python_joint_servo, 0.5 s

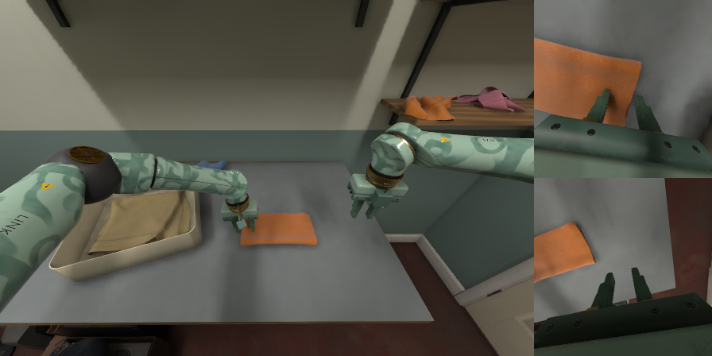R joints 110 52 -110 108 -114 94 30, 466 -261 168, 0 0 -100, -8 -100 0, 31. L joints 98 14 -124 76 120 -63 76, 521 77 18, -1 -8 -100, -2 100 -8, 44. Torso joints 331. Base. Head 0 40. Camera 154 0 557, 77 0 -64, 0 -100 0
right.servo_j([1.925, 0.911, -1.913, 1.882, -1.983, 1.648, 0.523])
right.gripper.move(0.031)
left.servo_j([1.703, 0.240, -2.161, 1.333, 2.090, -1.094, 1.322])
left.gripper.move(0.044)
torso.move(0.331)
base.move(0.000, 0.000, 0.000)
head.move(0.001, 0.698)

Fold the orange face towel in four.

right.servo_j([1.925, 0.910, -1.913, 1.880, -1.982, 1.647, 0.522])
left.servo_j([1.690, 0.235, -2.161, 1.319, 2.086, -1.090, 1.316])
